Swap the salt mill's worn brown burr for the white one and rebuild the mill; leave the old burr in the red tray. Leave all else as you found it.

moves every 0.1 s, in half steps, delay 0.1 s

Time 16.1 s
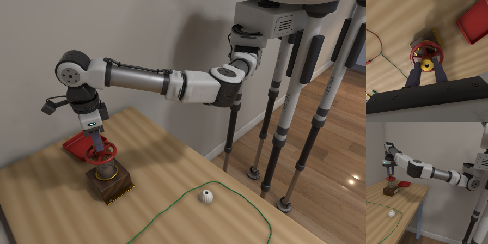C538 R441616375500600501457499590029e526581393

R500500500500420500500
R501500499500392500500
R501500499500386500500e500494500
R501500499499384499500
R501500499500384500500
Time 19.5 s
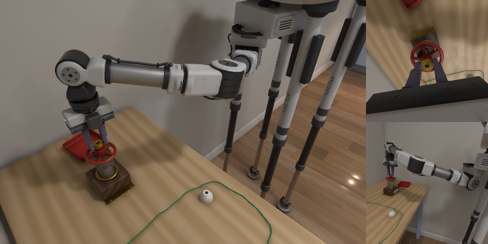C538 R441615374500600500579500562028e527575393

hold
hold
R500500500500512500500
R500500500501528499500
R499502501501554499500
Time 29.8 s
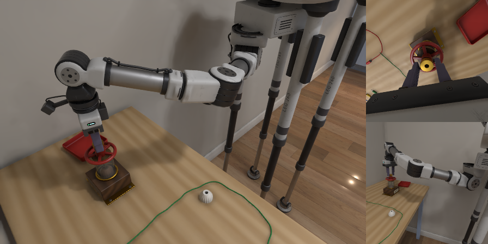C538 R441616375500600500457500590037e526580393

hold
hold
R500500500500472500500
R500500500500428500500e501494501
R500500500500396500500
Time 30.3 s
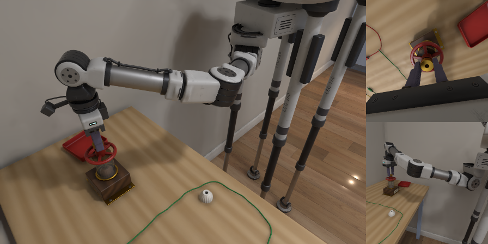C538 R441616375500600501445499584029e526580393

R500500500500386500500
R500500500500384500500e503496500
R500500500500384500500
R500500500500384500500
R500500500500386500500e500498500
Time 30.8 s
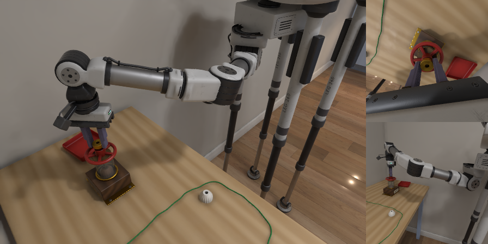C538 R441616375500600500400500498029e526579393

R500500500500386500500
R500500500500384500500e500494500
R500502500500384500500
R500502500500384500500e500494500
R500502500500384500500
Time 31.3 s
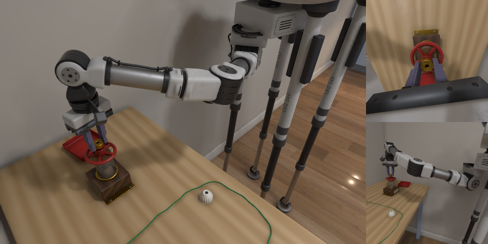C538 R441616375500600500450500414029e527579393

R500502500500384500500
R500502500500384500500e500496500
R500502500500384500500
R500502500500384500500e500496500
R500502500500384500500
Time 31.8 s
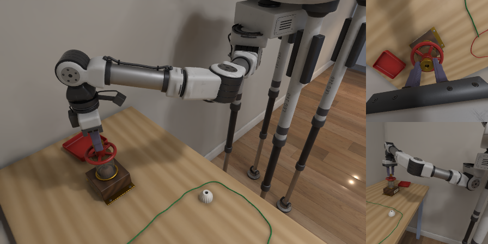C538 R441615374500600500548500412029e527578393

R500502500500386500500e501492501
R500502500500386500500
R500502500500384500500
R500502500500384500500e503496500
R500502500500384500500
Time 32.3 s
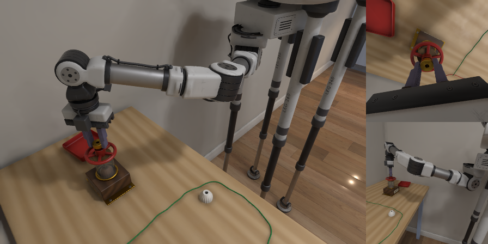C538 R441615375500600500600500496029e527577393

R500502500500384500500e504490501
R500502500500412500500
R500502500500458500500
hold
hold
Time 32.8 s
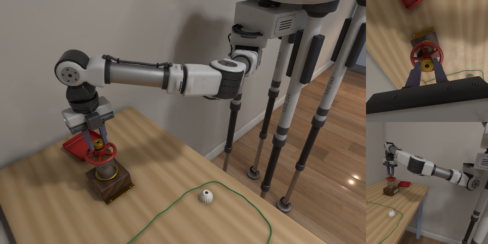C538 R441615375500600500579500562029e527575394

R500502500500500500500
R500498500
R500494500
R501490501
R501490501
hold
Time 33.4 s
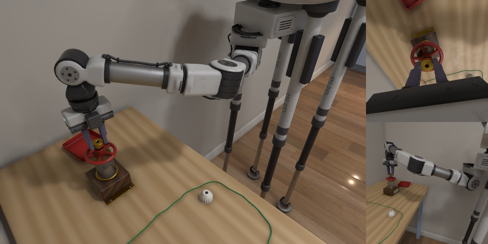C538 R441615375500600500579500562029e527575394

R500496500
hold
hold
R500482500500520500500
R501466501500540500500
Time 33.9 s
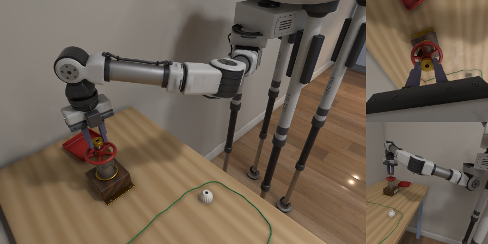C538 R441614375500600500579500562029e527575394

R506462503500558500500
R514472506500568500500e510488499
R524486510500580500500e524496490
R534500514500590500500e538502484
R542516520500598500500e551502480
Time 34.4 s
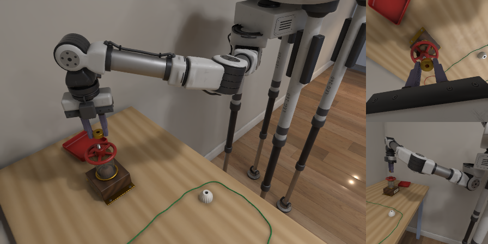C538 R444607376500600500599500514029e529572394

R551530525500602500500e564500479
R561550535501598499500e575516476
R568570545501592499500e579538474
R572584549501584499500e581552476
R575592552501578499500e579558480
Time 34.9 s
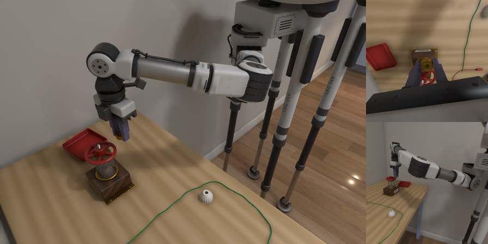C538 R457617384500600500575500434029e546576388

R575594552501574499500e576558486
R572594552500572500500e574558491
R559592542500570500500e561556496
R544590532501564499500e544552499
R524578518501550499500
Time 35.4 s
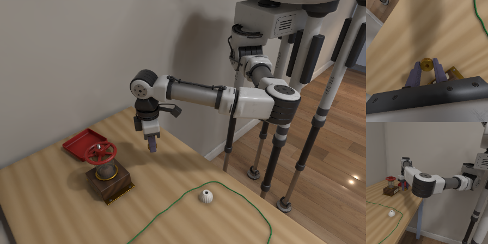C538 R476641397499600500517500402029e565591384

R511562508500536500500
R503540503500520500500
R500528500
R499514499
hold
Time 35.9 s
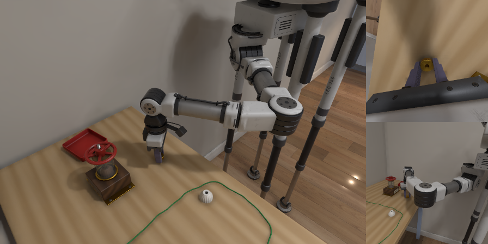C538 R479655399500600501489501401029e568599385

hold
R500502500500500500520
hold
hold
hold
hold
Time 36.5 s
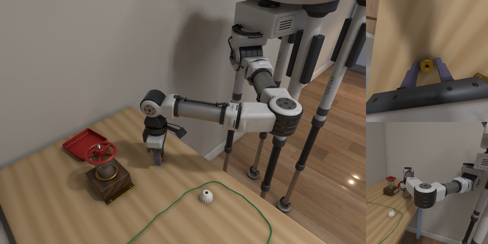C538 R479656399500600501489501401049e568600385

hold
R499488499499504501500
R499466499497514503500
R496440496493530507500e507464499
R490418493490548510500
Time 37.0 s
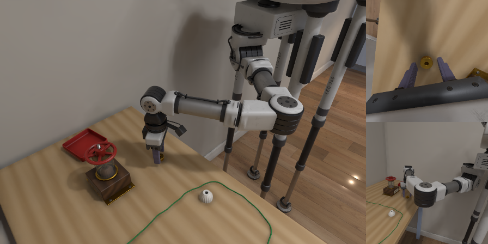C538 R479652399498600499482499402049e568598385

R480410486486564511504
R469412480480576511500
R460424475475584511500e496464501
R453440470472588511500e496472501
R449450469469586509500e490478501
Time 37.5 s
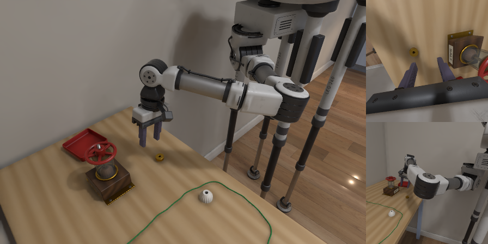C538 R471630394484598488429480433049e569588385

R448454468466586506500e487482501
R449452469463584503500e487480501
R449452469460584503500e490482501
R449452469456582501500e490484501
R450454468453580499500e492480503
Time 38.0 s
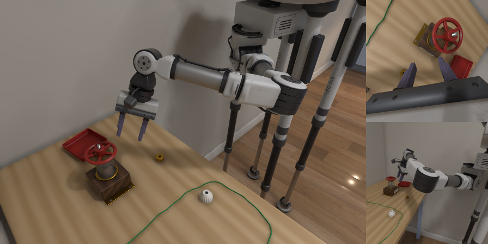C538 R458618386466591477406467508053e566583385

R452454469452574497500e492480503
R455456472455568497500e492482503
R460468477459560496500
R469486480462550496500
R477500486467540496500
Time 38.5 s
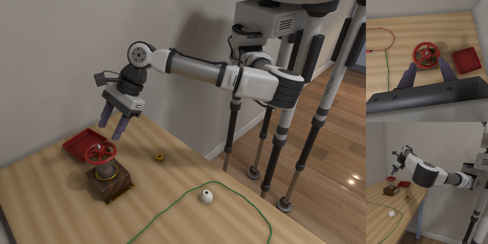C538 R447608379451581468430486570053e563578386

R487510490475530497500
R493510496484518499500
R497506497493508499500
hold
R500500500500500500500
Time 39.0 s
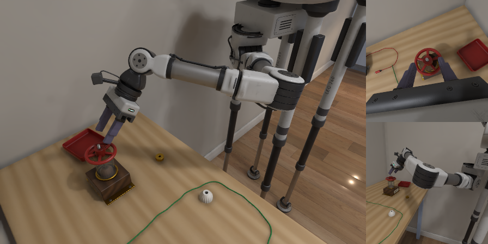C538 R444609377446577465445500583053e564579386

hold
R496508499
R489522492
R483532489
R482534487
R483530489e490510499
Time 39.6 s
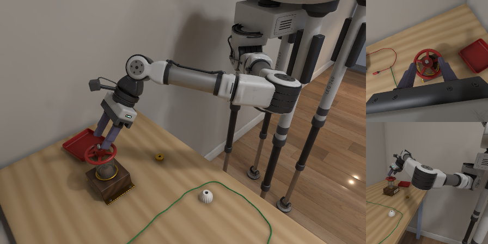C538 R442614375446577465445500583053e562581385

R487526490
R492516494
hold
hold
R500498500500500500465
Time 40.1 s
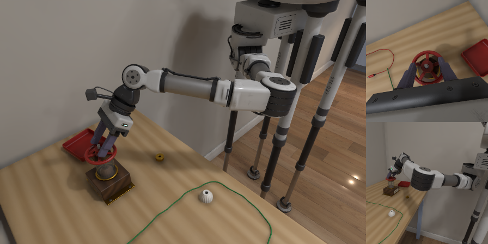C538 R439618374446577465445500583053e560584385

hold
R500500500
hold
hold
hold
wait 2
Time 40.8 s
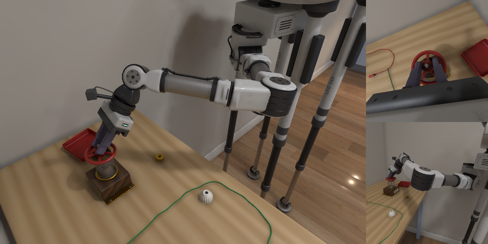C538 R439618374447577465445500583027e560584385

hold
hold
R500476500
R500450500
R500430503
R503432508
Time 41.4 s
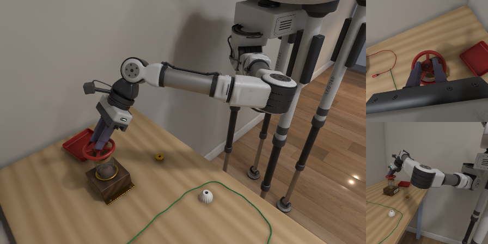C538 R439612374447577465445500583027e560581385

R506450525499504501500
R513474547500506500500e513478504
R518496572500510500500
R523514590500512500500
R521540595500514500500
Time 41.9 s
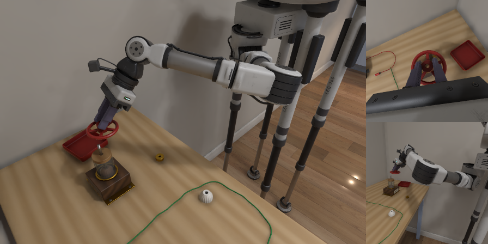C538 R442604385444576467449500586027e561576386

R518560589500514500500
R518578578500512500500e504530496
R517588568501510499500e503534494
R516596558501508499500e500542494
R510602549500506500500e496554493
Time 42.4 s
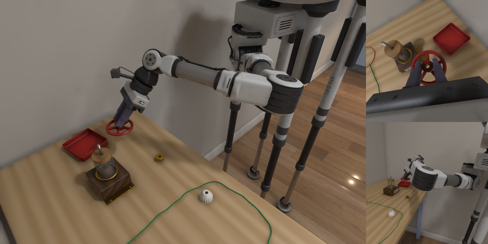C538 R447622406442577473458500591027e564582385

R509604537500506500500e496556496
R506598525e494554497
R504584513
R500562506
R501544501
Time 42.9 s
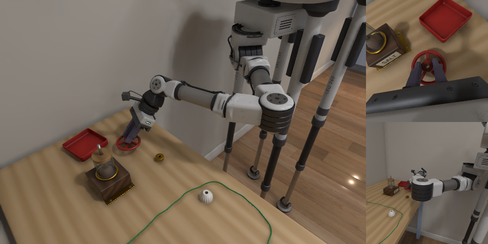C538 R448646413441577475461500592027e562596384

R500528500
R500514500
R500504500
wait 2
R500502500500500500521
hold
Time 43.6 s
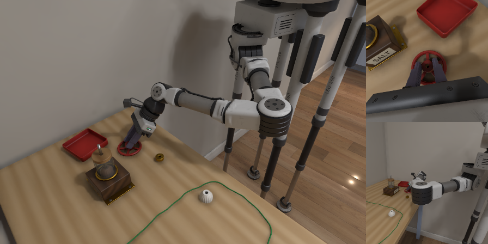C538 R448652413441576475461500592027e562600384

hold
hold
hold
hold
R506488500
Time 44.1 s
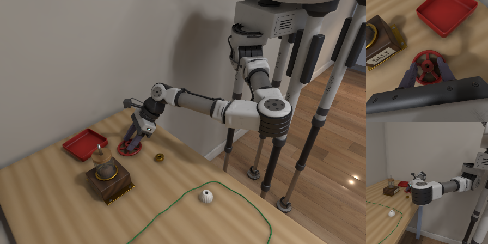C538 R448652413441576475461500592048e562600384

R516470504
R520454497500498500532
R516448482500496500500
R507442459500494500500
R497436438500490500500
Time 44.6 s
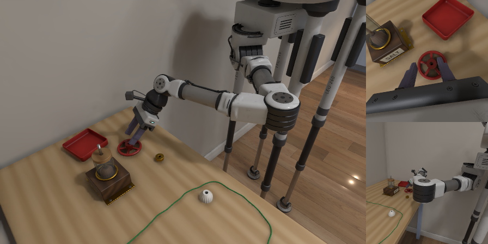C538 R452642411441576474460500591048e566595384

R493432425500488500500
R493430419500488500500
R494430421500488500500
R493430422500486500500
R493438431500488500500
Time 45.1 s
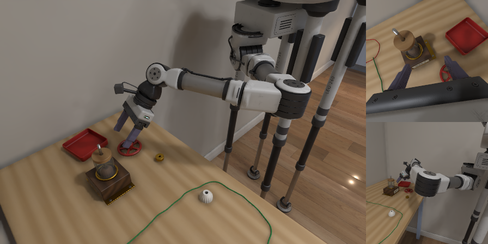C538 R450624392444576468450500587080e570586385

R491454443500490500500
R491476458
R489496472
R489508483500498500500
hold
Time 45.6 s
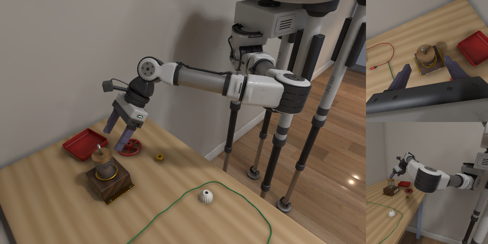C538 R448617380446577465445500584080e568582385

hold
hold
R487520490e493506499
R473540482e480516497
R466550477e476524496
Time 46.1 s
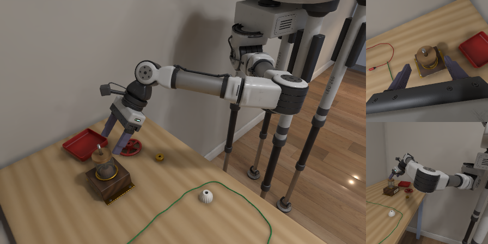C538 R446620378446577465445500583080e567582385

R470548479e472526497
R475538483e483522497
R483530489
R490514493
hold
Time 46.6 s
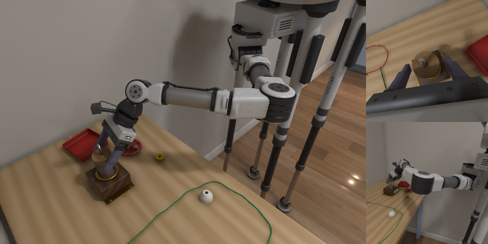C538 R439630374447577465445500583080e561588385

hold
R501500501500500500471
hold
R500500500
hold
hold
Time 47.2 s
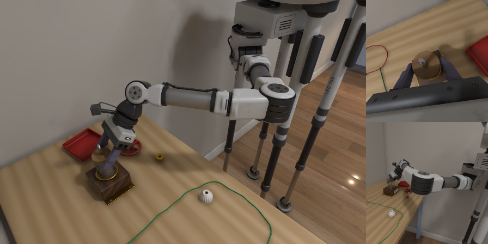C538 R439630373446577464445500583056e561588385

hold
hold
R500500500500500500495
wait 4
R500476500
R500450500
R500424500
R501414501
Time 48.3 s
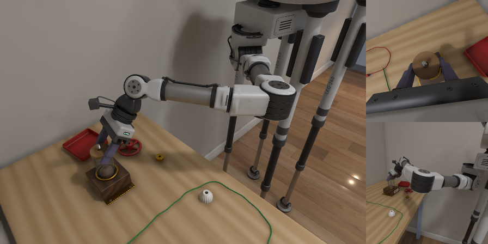C538 R439624373447577465445500583055e560586385

R500408500e499452507
R500408500e497452508
R500412500e496454510
R504424501e497462508
R516448501500498500500e508476506
